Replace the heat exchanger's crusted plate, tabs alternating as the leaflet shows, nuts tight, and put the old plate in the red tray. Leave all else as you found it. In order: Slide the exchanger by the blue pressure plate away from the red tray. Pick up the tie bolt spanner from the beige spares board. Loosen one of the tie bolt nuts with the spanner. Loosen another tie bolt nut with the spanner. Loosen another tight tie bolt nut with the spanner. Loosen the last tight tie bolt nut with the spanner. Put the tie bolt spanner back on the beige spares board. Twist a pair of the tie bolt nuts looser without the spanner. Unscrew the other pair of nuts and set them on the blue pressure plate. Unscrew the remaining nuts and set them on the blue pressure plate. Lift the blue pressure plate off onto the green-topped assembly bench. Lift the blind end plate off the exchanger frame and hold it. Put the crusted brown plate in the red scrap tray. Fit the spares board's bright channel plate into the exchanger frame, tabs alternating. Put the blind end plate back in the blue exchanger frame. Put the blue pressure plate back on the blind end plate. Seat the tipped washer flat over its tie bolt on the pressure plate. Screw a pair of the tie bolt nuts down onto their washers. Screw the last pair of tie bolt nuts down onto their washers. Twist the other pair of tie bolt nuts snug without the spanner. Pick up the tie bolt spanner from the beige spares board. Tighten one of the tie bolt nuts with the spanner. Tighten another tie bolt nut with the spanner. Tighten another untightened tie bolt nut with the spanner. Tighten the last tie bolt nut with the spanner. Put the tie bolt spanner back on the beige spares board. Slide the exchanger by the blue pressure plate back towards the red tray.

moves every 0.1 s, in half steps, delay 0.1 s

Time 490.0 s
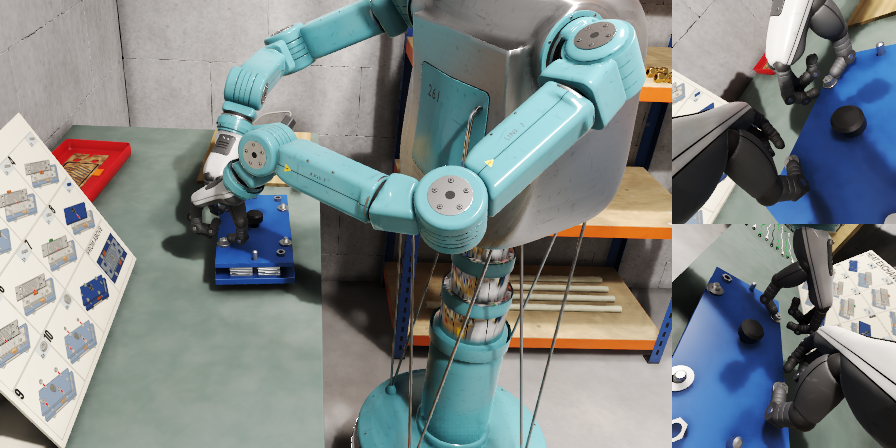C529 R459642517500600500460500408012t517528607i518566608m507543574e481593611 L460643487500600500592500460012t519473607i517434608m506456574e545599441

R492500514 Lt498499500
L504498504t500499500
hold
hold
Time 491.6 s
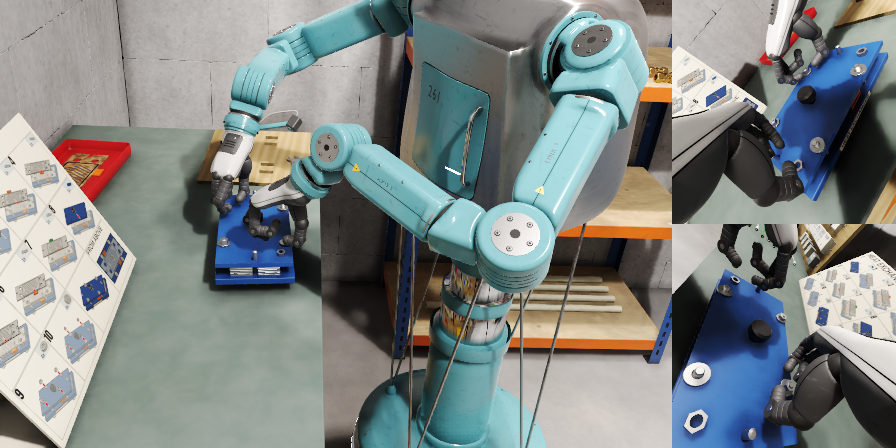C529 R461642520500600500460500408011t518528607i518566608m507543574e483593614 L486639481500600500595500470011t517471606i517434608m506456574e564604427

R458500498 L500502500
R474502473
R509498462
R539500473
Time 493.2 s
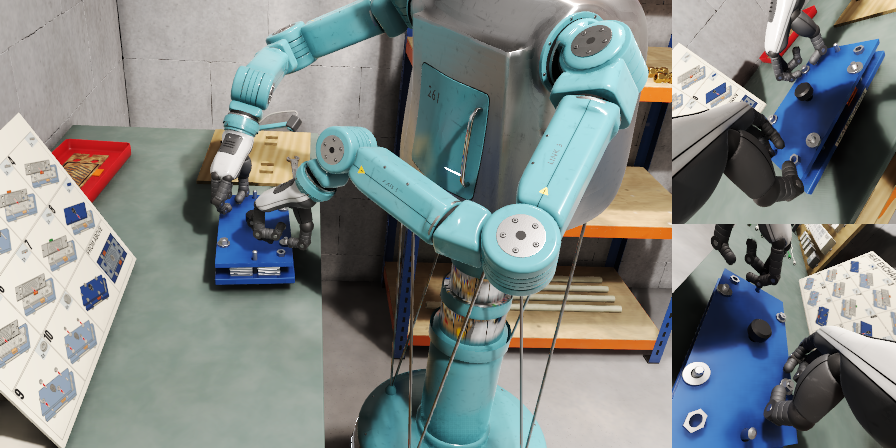C529 R461643520500600500460500408011t517528606i518566608m507543574e482592614 L486639481500600500595500470011t517471606i517434608m506456574e564603427

R458500498
R474500473
R509500462
R536500473
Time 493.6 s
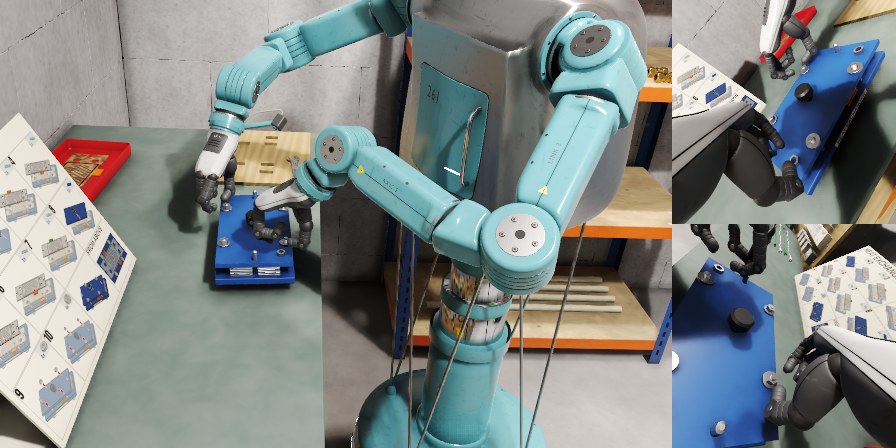C529 R455643517500600500460500408012t515527607i518566607m507543574e481593610 L486639481500600500595500470011t517471606i517434608m506456574e564603427

R530496495
R513492509t506502499
R495484517
R500478514
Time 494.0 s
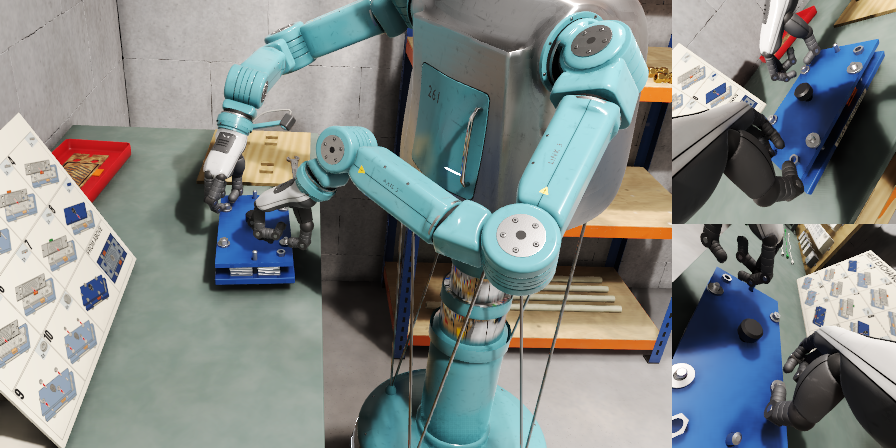C529 R458641518500600500460500408011t518528606i518565607m507543574e481592612 L486639481500600500595500470011t517471606i517434608m506456574e564603427

R526478516500504500500
R553482525500508500500
R570492536500512500500
R578498540500512500500
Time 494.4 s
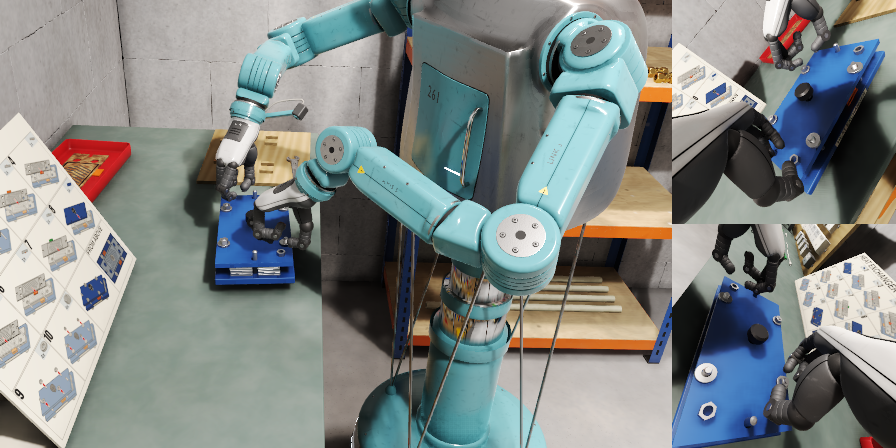C529 R467637523499600500455500410011t518529606i518565607m507543574e484591618 L486639481500600500595500470011t517471606i517434608m506456574e564603427

R575508537501512499500e522502538
R566512532501510499500e519502529
R539510520500506500500 L500500500
R514504508
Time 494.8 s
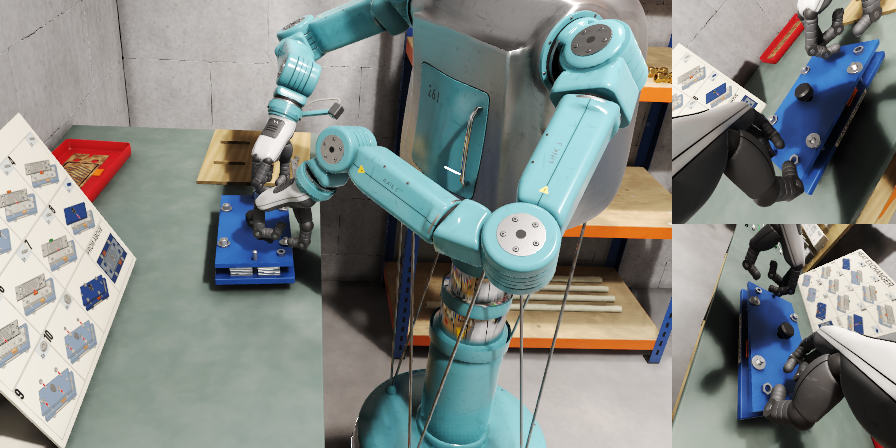C529 R480639530499600500449499414011t518529606i518565607m507543574e488592624 L486639481500600500595500470011t517471606i517434608m506456574e564603427

hold
R500500500501500499500
hold
hold
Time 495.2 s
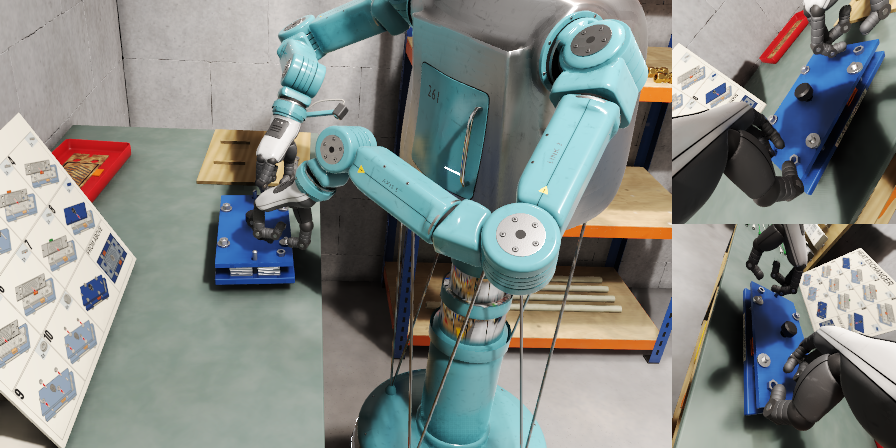C529 R480639530500600500449500414011t518529606i518565607m507543574e488592624 L486639481500600500595500470011t517471606i517434608m506456574e564603427

R500510500 L500510500
R500520500 L500520500
R500524500 L500522500
R500520500 L500518500
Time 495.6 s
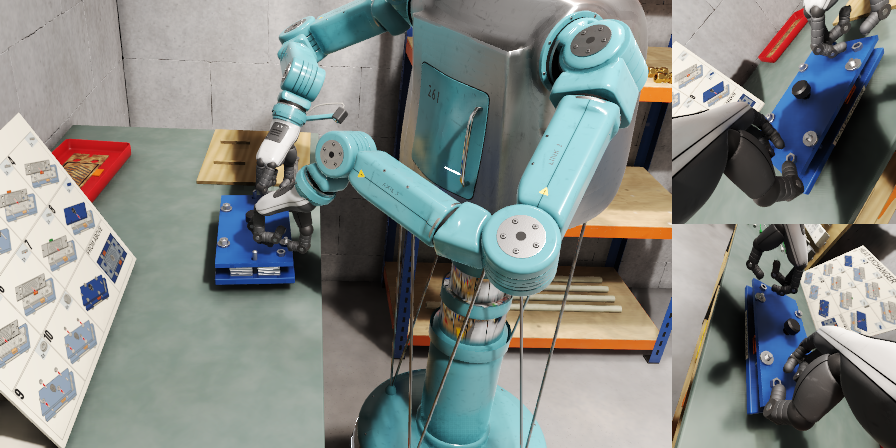C529 R480642530500600500449500414011t518529606i518565607m507543574e489593624 L486642481500600500595500470011t517471606i517434608m506456574e564604427

R500514500 L500514500
R500508500 L500510500
R500504500
hold
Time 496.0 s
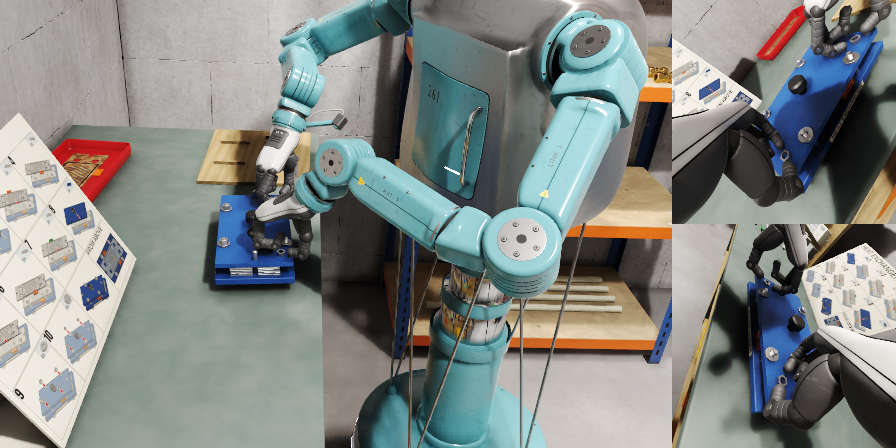C529 R480644530500600500449500414011t518529606i518565607m507543574e489594624 L486644481500600500595500470011t517471606i517434608m506456574e565605428

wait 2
Rt499504500i500495500 Lt500496500i500505500
hold
Rt500504500 Lt500496500i501505500
Ri500495500 Li501505500
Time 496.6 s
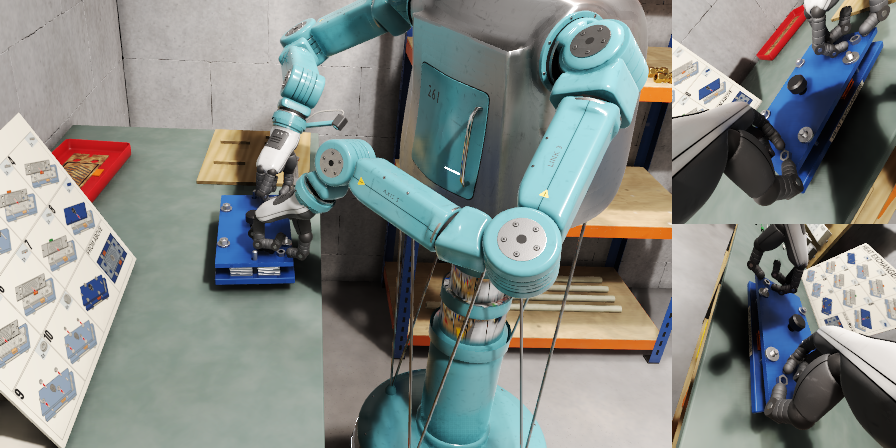C529 R480644530500600500449500414006t517532606i518562608m507543574e489594624 L486644481500600500595500470006t517468606i518438608m506456574e565605428

Rt500502500i500495500 Lt500498500i501505500
Rt500502500i501495500 Li500505500
Rt500498500i500500499 Lt500502499i500501499
Rt500501499i500499499m500500499 Lt500499498i500502498m500500499
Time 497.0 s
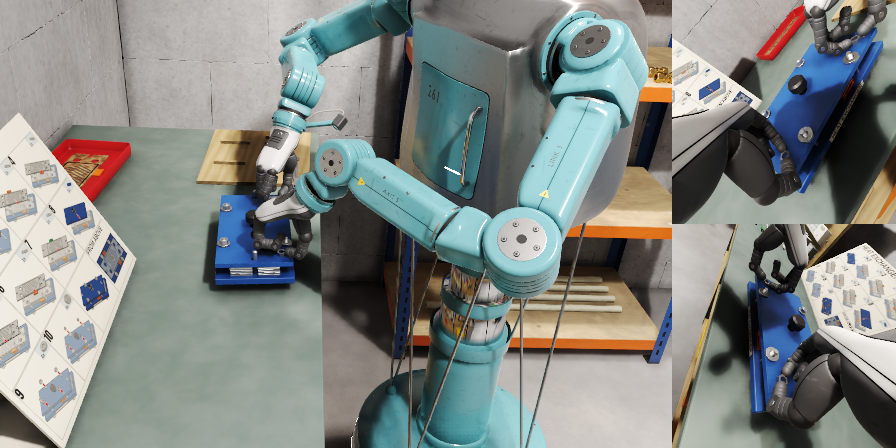C529 R480644530500600500449500414002t517533607i518558608m507543574e489594624 L486644481500600500595500470003t517467607i518442608m506456574e565605428

Ri500498498m500500497 Lt501498498m500500497
Rt501504499i501497499 Lt501496499i501503499
Ri501497499m500500497 Lm500500497
Ri501496499m500500497 Lm500500497
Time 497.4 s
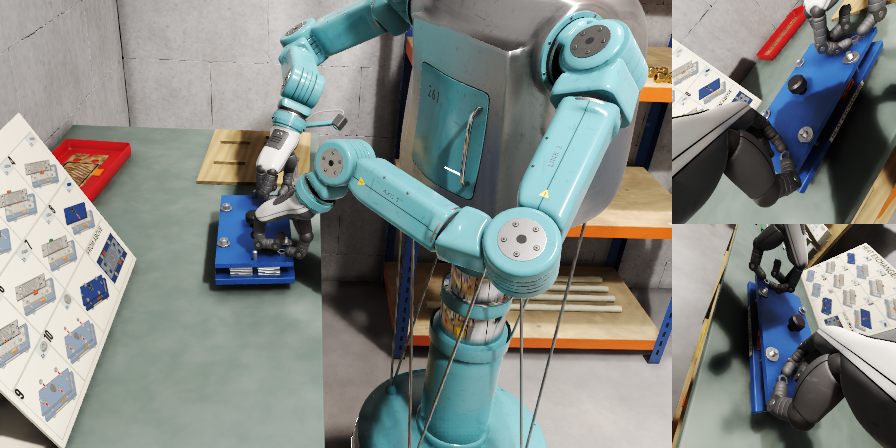C529 R480644530500600500449500414002t518534606i519558607m507543571e489594624 L486644481500600500595500470002t518467606i519442608m506456571e565605428

Rt500503499m500500497 Lt500497499i500504498m500500497
Rm500500497 Lm500500497
Rm500500497
R500500500 Lm500500497
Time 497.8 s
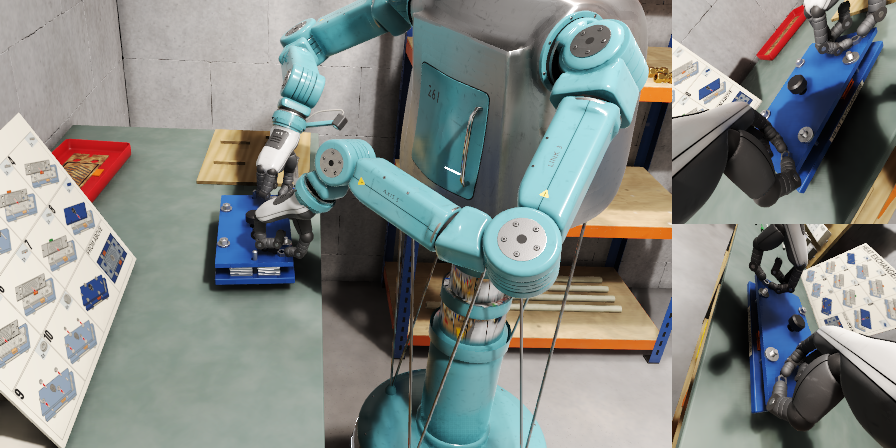C529 R480644530500600500449500414002t518534606i519557608m507543568e489594624 L486644481500600500595500470002t518466606i518442608m506456568e565605428

R500494500 L500494500
R500488500m500501498 L500488500
R500482500 L500482500
R500480500 L500480500
